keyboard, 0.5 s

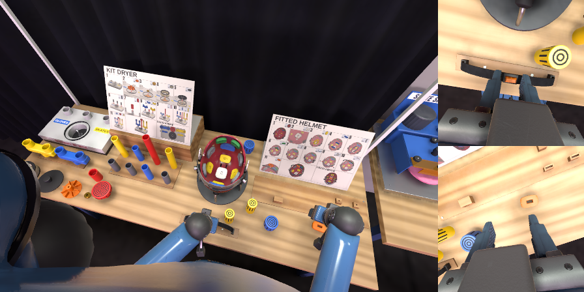R 366 786 223, 15 94 31, 90 0 -43, 56. L -44 864 232, 8 94 33, 97 0 -25, 32. Base. Head 14 56. Camera 971, 0 83 56, 100 0 0

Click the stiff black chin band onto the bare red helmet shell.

L> r1 x32
